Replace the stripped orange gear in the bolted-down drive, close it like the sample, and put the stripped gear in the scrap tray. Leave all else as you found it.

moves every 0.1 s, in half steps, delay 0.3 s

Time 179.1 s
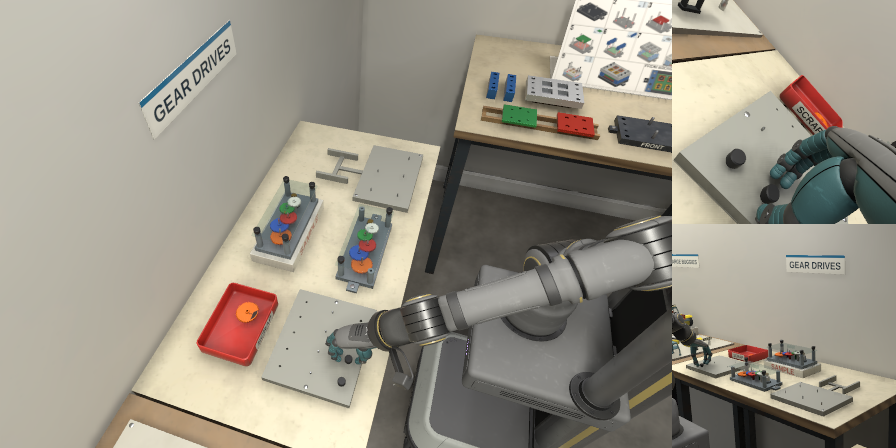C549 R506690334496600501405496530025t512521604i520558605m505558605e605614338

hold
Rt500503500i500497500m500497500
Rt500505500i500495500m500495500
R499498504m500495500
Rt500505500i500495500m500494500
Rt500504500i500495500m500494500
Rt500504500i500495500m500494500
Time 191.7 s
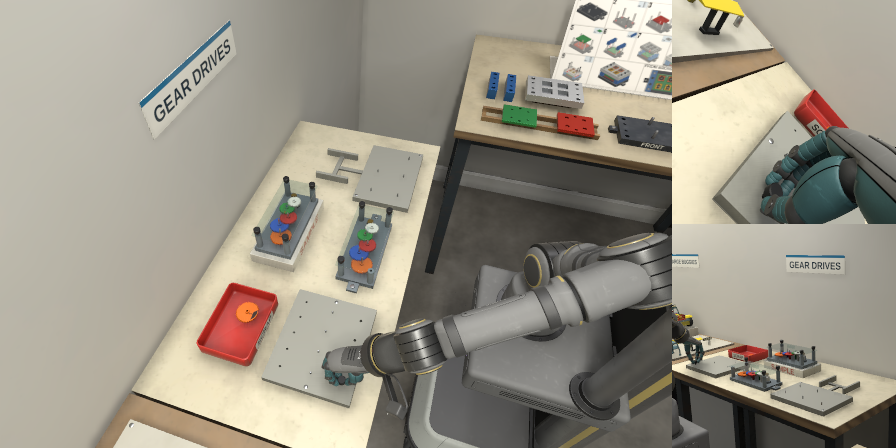C549 R503689323496600501405496530007t512528604i520548606m505548605e603618333

R514464561
R522466584
R529468608
R535470625t502513496i499492497m500495498
R537474635t502514495i498491497
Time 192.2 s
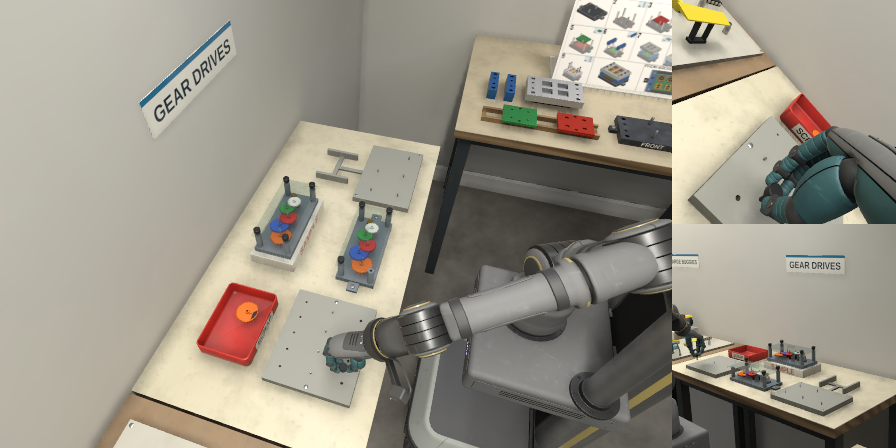C549 R503681328496600501405496530007t512528604i520548606m505548605e605614338

R539478639t502516494i498490496m500494497
R539482642
R537484641
R535490628
R529496611
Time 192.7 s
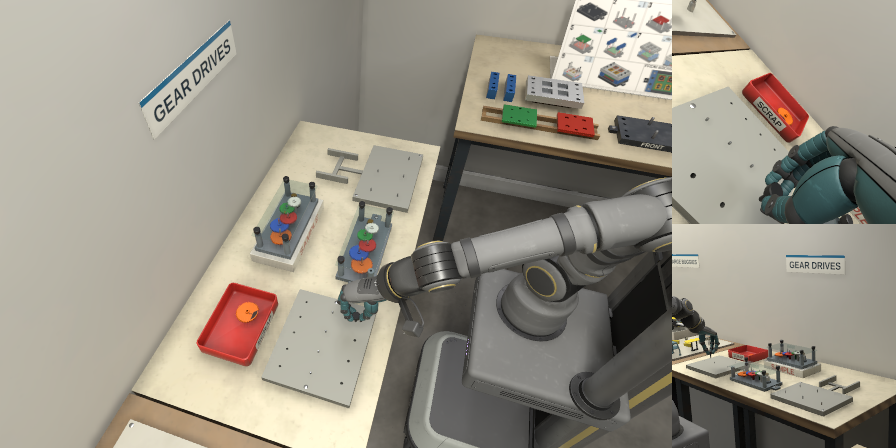C549 R510676351496600501404496529007t512529604i520548606m505548605e613609351

R522508584
R516518562
R509518537
Rt502513496i498491497m500495498
R502504507t502510497i498492498m500496499
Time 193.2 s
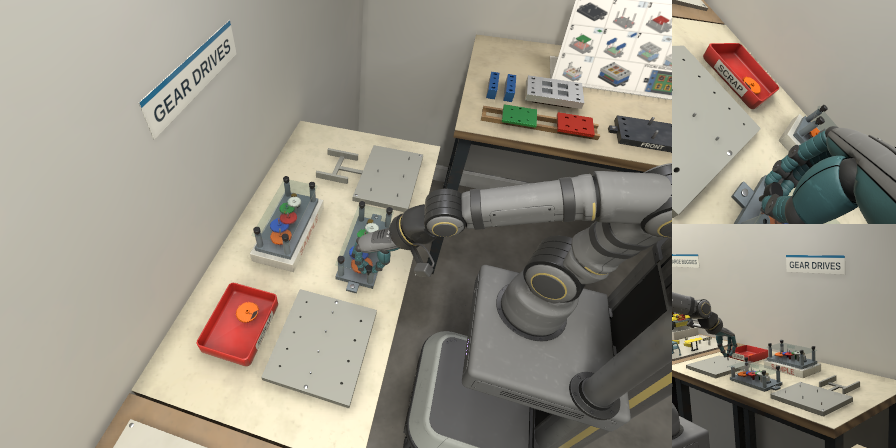C549 R517674375496600501404496529006t512529604i520548606m505548605e619608356

hold
Ri498492497m500496498
hold
R499500501
R500504500
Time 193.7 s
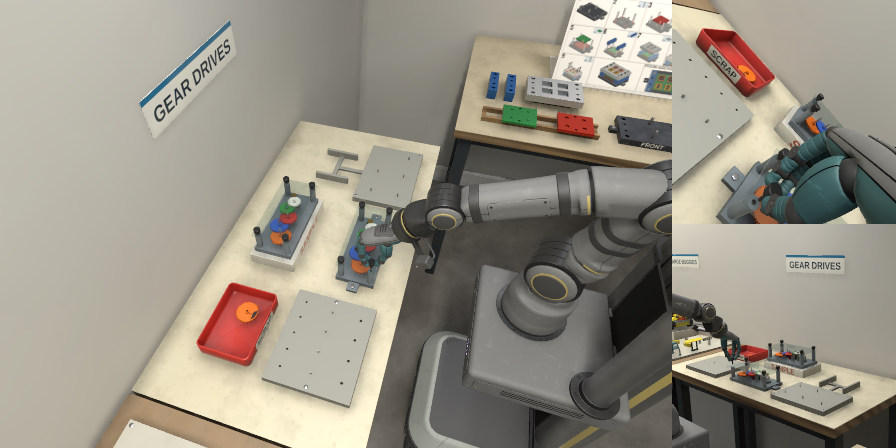C549 R518676379496600501405496530007t512529604i521548606m505548605e619608357

R500506500
R500506500
R499504501
R499504501
R499504501
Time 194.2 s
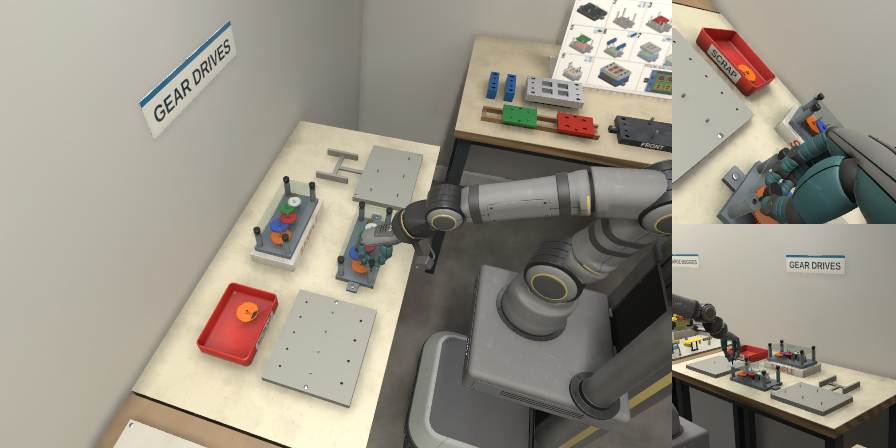C549 R518677379496600501405496530007t512528604i521548606m506548605e619608357

R500506503
hold
R500506503
R500506500
R500510500
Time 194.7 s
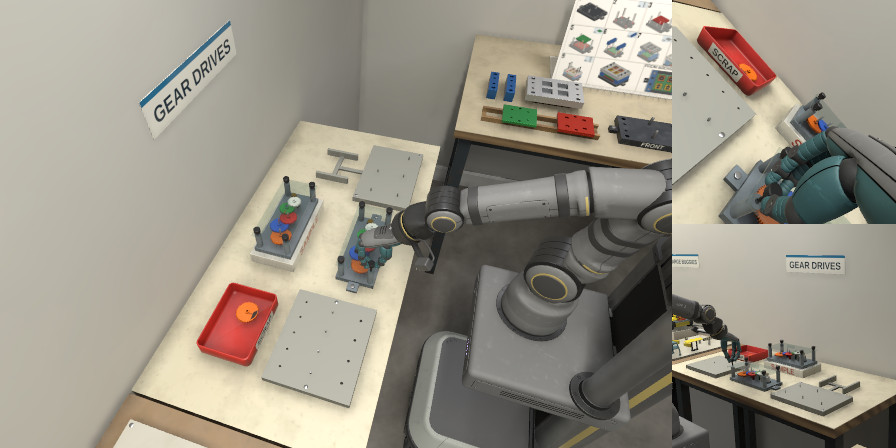C549 R518678379496600501405496530007t512528604i521548606m506548605e618608357

R499510501
R499512501
hold
hold
hold
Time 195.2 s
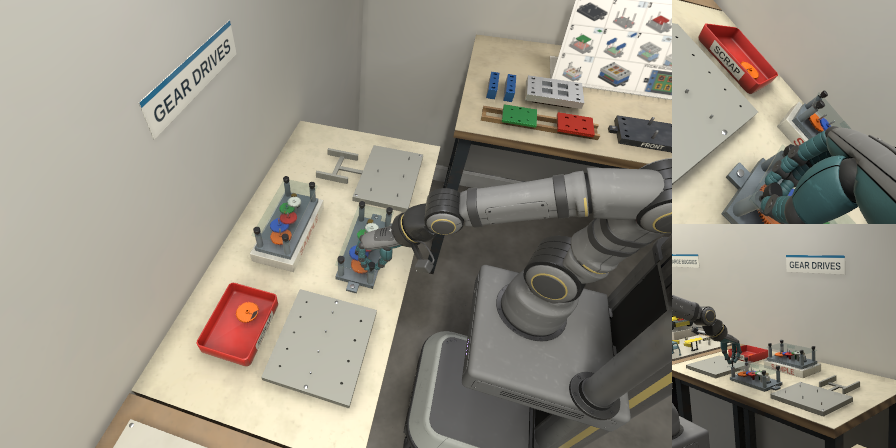C549 R518679379496600501405496530007t512528604i521548606m506548605e618608357

hold
Rt501506498i499496498m500498499
Rt500499500i500499500m500499500
R500498500i500501500m500501500
R499494501t500499500i500502500m500502500
R500486503499500499500t500498500i500502500m500502500
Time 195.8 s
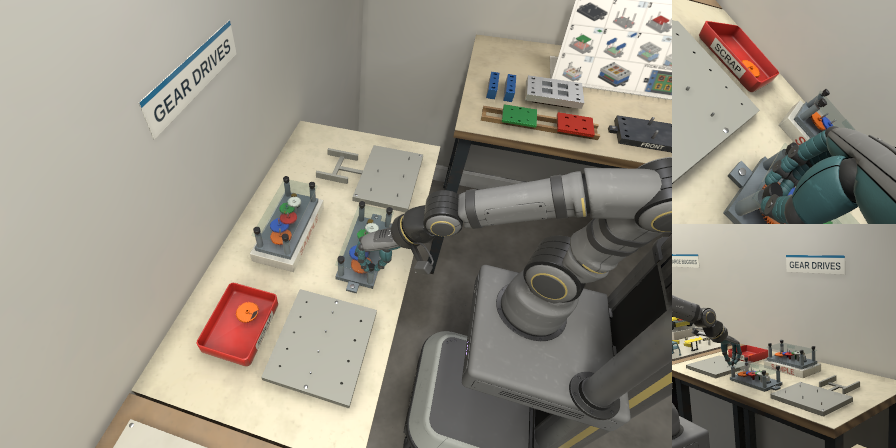C549 R518680379496600501405496530008t512528604i521548606m506548605e617608358

R499476504498500496500t500497500i500503500m500503500
R500470506497500494500t500492500i499510500m500509500
R500470506497500494500t501493500m500509500
R499478504498500496500t501495500i499507499
hold
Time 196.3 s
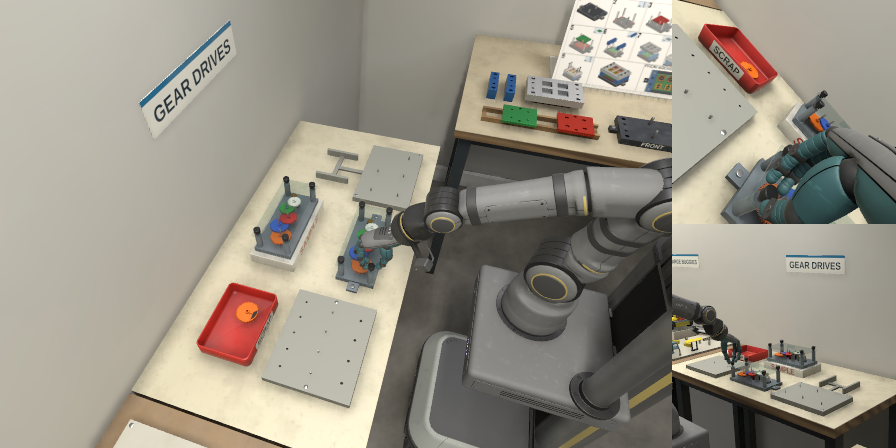C549 R518678379497600501405497530014t512525605i521552606m506552605e618608358

hold
R500500503
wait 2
Rt504502500i501503501
Rt524513498i502517500m500511503
Rt540530487i502537494m500534501
